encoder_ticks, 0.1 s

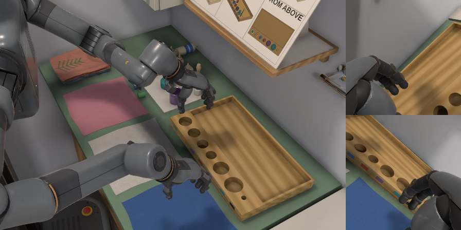R joints -27 91 -4 132 46 -34 39, 447 -340 139, 0 0 -100, 96 27 0, 64, tips 17 6 124, 27 86 125, 6 87 125, -16 86 121. L joints 49 7 -56 93 10 -98 73, 553 -111 201, 0 0 -100, -100 -6 0, 64, tips 17 -6 124, 27 -86 125, 6 -87 125, -16 -87 121. Torso joints 694. Camera 261 -930 991, 19 70 -69, 96 -27 -1
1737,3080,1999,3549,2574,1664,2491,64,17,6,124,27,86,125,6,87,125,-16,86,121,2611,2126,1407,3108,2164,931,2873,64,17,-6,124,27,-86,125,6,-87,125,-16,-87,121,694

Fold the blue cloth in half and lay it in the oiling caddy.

1715,3093,2010,3510,2609,1705,2456,58,17,15,123,27,81,124,6,84,125,-16,82,121,2647,2121,1329,3097,2198,925,2978,56,17,-10,124,27,-82,125,6,-82,125,-16,-82,121,694
